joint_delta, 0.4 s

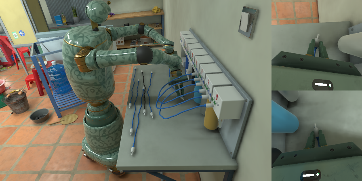R joints 110 13 -124 74 -126 98 -74, 608 -197 47, 14 -49 -86, -96 -29 0, 14. L joints 104 33 -113 82 -143 103 -86, 607 312 45, 14 48 -87, 96 -29 -1, 15. Torso joints 236. Base. Camera 450 -1087 664, -11 84 -53, 99 6 -11

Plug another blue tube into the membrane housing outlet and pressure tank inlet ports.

R628563507670508504421486 L590537505639495534415486 B500500500
